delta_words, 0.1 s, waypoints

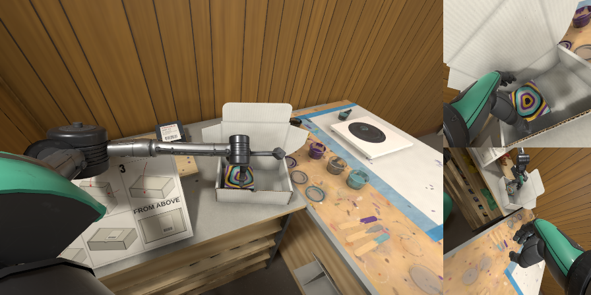R 455 310 82, 18 97 17, -65 -1 76, 25, tips 15 27 124, 21 67 125, 4 66 125, -13 67 122, -27 69 109. L 57 507 445, 0 100 3, -6 3 -100, 96, tips 15 15 122, 21 -109 123, 4 -111 123, -13 -109 120, -28 -107 100. Base. Head 29 40. Camera 603, -1 67 74, 100 2 0

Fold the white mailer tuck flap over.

R down 1 tipaway 0 open 1t500500500i501501500m500500500r500500500l500500500 L right 5 up 69 near 30 tipaway 0 close 10t500488503i500512503m500513502r500513502l501509505 B500500500 E499500
